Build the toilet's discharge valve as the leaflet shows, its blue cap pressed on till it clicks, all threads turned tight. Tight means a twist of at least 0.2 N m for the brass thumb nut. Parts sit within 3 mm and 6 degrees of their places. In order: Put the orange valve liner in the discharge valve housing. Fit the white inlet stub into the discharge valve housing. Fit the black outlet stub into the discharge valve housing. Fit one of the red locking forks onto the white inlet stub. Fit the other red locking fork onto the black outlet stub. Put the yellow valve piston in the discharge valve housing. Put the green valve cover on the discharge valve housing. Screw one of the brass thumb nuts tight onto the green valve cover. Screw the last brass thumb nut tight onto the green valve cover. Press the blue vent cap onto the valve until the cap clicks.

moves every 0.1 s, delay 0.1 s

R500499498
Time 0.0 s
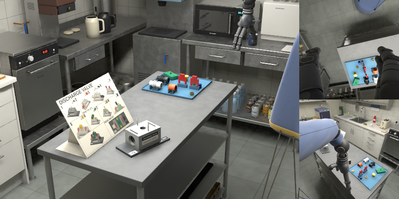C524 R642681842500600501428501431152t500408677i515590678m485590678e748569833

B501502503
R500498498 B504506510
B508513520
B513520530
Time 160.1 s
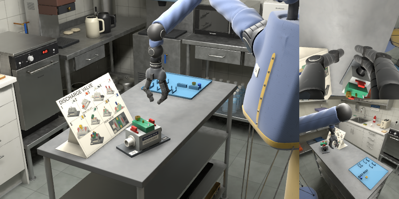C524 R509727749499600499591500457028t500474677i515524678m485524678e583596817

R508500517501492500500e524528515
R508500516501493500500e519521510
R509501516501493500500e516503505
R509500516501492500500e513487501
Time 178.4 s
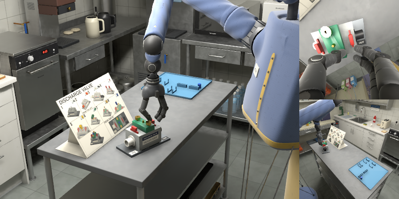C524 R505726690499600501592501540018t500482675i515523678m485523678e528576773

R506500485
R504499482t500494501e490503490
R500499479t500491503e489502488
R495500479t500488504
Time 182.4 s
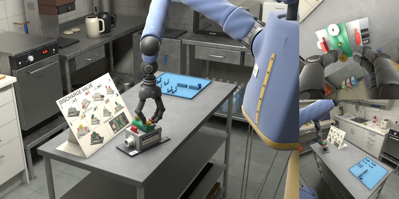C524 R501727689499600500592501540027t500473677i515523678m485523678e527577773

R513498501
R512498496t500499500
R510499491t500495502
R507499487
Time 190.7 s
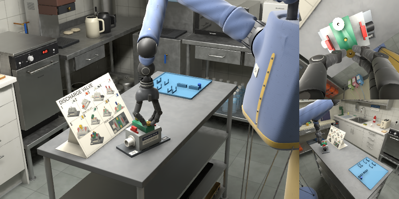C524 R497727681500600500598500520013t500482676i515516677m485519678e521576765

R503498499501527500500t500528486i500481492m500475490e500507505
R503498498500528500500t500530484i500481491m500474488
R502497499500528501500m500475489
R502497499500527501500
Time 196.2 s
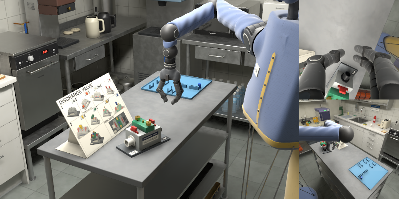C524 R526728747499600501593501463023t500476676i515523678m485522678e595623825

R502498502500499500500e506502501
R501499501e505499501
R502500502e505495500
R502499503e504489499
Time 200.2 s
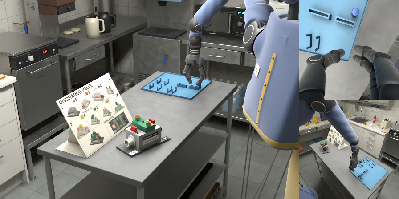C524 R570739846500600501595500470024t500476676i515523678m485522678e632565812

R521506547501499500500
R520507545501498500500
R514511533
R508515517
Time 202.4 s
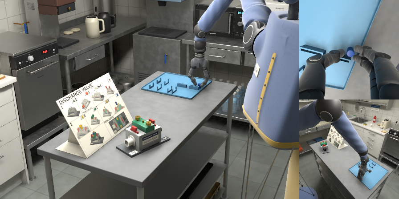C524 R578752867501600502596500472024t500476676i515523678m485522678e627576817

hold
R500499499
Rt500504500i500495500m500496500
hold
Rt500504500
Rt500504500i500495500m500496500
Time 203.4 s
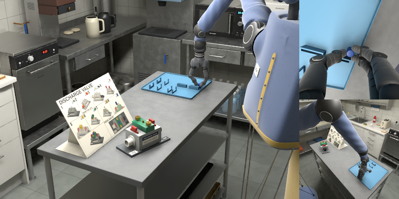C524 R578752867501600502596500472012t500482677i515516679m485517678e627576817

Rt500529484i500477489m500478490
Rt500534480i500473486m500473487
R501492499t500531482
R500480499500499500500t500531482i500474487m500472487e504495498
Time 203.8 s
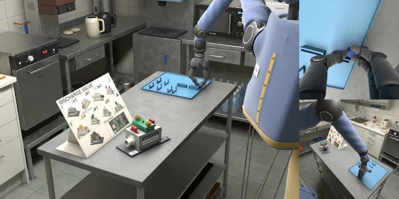C524 R578752867501600502596500472006t500486675i515514677m485516677e627575817

R496472491500497500500t500531482i500473487m500472486
R490471476500495500500t500532481m500471486
R483475463500493500500t500533481i500472486
R479482455500491500500t500533480m500470485
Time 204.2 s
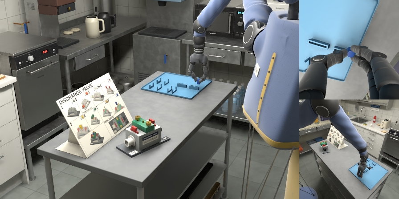C524 R575741861501600502597500478006t500486675i515513677m485515677e629567813

R478488450500491500500t500535479i500471485m500469484
R478491449499492500500
R478491449499492500500
R479491449499492500500e494503502
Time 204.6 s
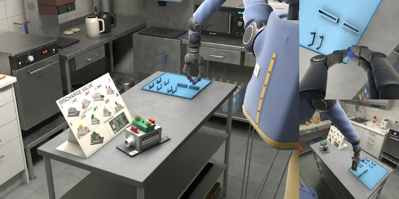C524 R564737840500600502600500490006t500486675i515513677m485515677e627563811

R479491449499492500500
R479491449499492500500
R479491449500493500500
R478491448500493500500
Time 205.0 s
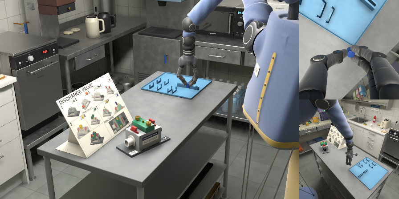C524 R554733818500600502600500502006t500486675i515513677m485515677e624563811

R478491449499492500500
R479491449499492500500
R479491450499493500500
R479491449499492500500
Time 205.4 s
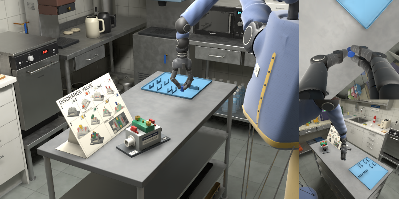C524 R544731800500600502599499512006t500486675i515513677m485515677e619566812

R479491449500492500500
R479491449500492500500
R478491449499493500500
R478491449499493500500
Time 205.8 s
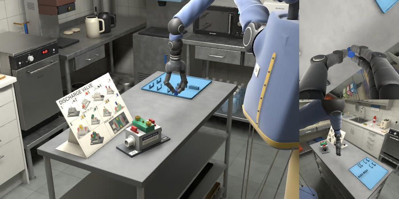C524 R533727775500600502597499525006t500486675i515513677m485515677e607577817

R482492456500493500500
R488495468500495500500
R491496476499496500500
R492495478499497500500e490532507
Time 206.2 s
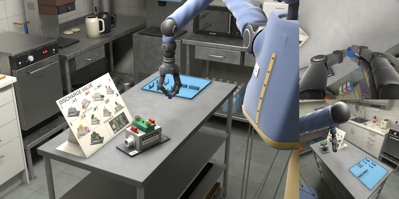C524 R525725759500600502594499533006t500486675i515513677m485515677e597591820

R492495478500497500500e488535507
R492496479500497500500e484525502
R493496482500497500500e484506497
R493496482500498500500e482489492
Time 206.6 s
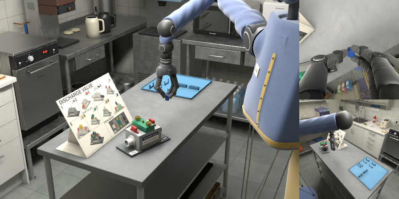C524 R520723751500600501593499538006t500486675i515513677m485515677e590599820

R493496482500498500500e480477488
R494496482500497500500e480475486
R493495482500497501500e483482488
R491495478499497501500t500534480m500468483e480484486
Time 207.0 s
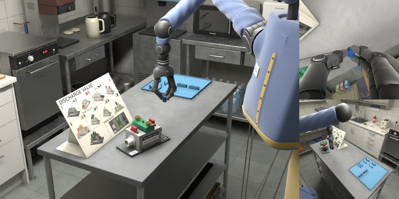C524 R517722743501600502591498541006t500486675i515513677m485515677e579587813

R488494471499496500500e471482481
R485493465499495500500e465479475
R482492458499494500500e461477469
R480491453500493501500e457477463
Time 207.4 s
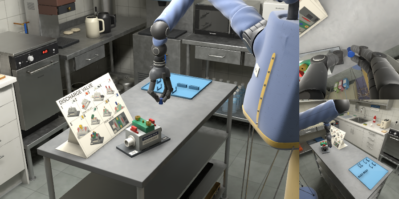C524 R510720731501600502588499547006t500486675i515513677m485515677e562575800

R480490450500492500500
R479490448499492500500
R478490449498492500500
R479491450499491500500
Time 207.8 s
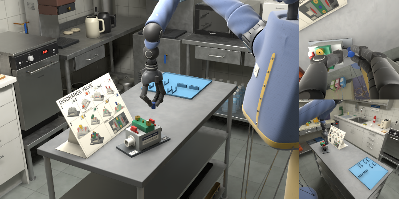C524 R500717709501600502582498557006t500486675i515513677m485515677e542565780

R479491452499492501500
R480492454499494501500e474495466
R488501470
R496513488499499500500
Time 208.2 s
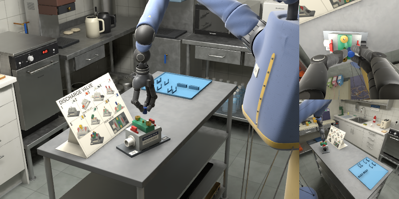C524 R490715689500600502576499566006t500486675i515513677m485515677e529561764

R501513500
R502505502
hold
hold
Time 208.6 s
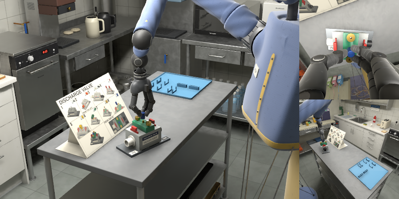C524 R490719689501600501575499566006t500486675i515513677m485515677e528564764

hold
hold
R500501499502499497500e493507497
R500503499504499495500e486511491
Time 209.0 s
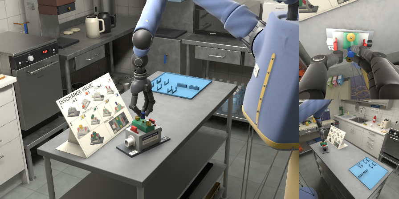C524 R490719688501600501575499566006t500486675i515513677m485515677e526564763

R500506498504500495500e486513492
R500507497502500496500e489514496
R501509498501500498500e491514499
R502510499
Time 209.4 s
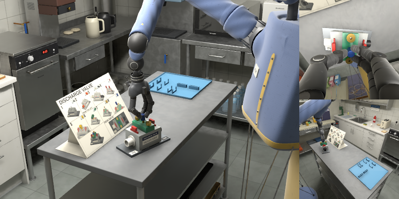C524 R490722688508600505574491566006t500486675i515513677m485515677e522569760

R502511500
R501510499
R501508499
Rt500535478m500470485
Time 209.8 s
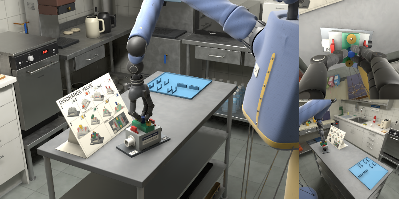C524 R490725688508600506574490566005t500486674i515513677m485515677e520570760

hold
hold
R501505500t500518491i500484494m500484494
R501502499t500499500i500499500m500499500
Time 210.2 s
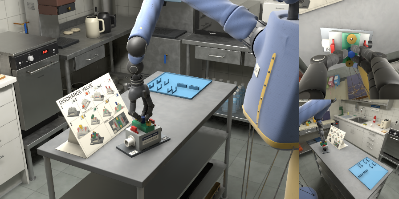C524 R490725688508600506574490566006t500487674i515514677m485516677e520571759

R501500499t500498500i500501500m500501500
R501497499t500497500i500502500m500502500
R502488499t500497500i500503500m500503500
R502477499t500492501i500509500m500506500
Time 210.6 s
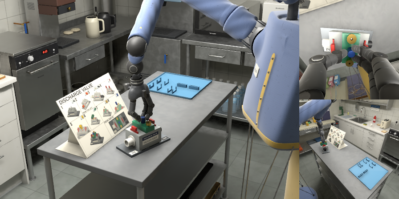C524 R490724688508600506574490566013t500483674i515517678m485520678e521569760

R502465499t500492502i500510500m500507500
R502459499t500493502i500508501m500505501e517482508
R502456499t500495501i500503500e518482508
R501459499e517482505
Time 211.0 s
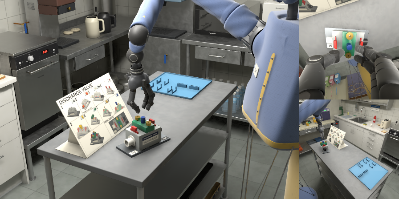C524 R490708688507600505574491566028t500475676i515526678m485526678e529561763

R500468499e513486503
R500477499i500500501e509491502
R501488499e504497501
hold
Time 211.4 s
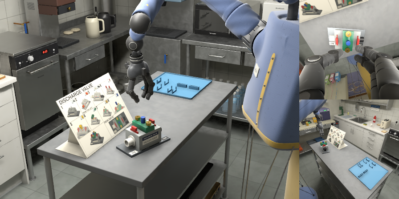C524 R490698688508600505574491566030t500473676i515526678m485526678e534555764

R502499499
hold
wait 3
R502499498
hold
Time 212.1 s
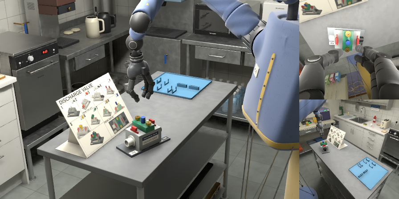C524 R490698688508600505574491566030t500473676i515525679m485526678e534555763

hold
hold
hold
hold
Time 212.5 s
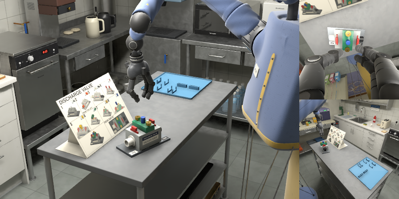C524 R490698688508600505574491566030t500473676i515525679m485526678e534555763

hold
hold
hold
hold
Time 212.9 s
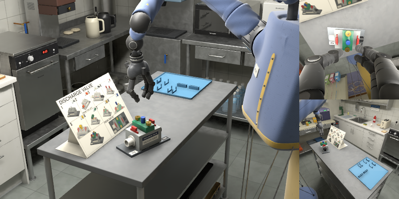C524 R490698688508600505574491566030t500473676i515525679m485526678e534555763

done
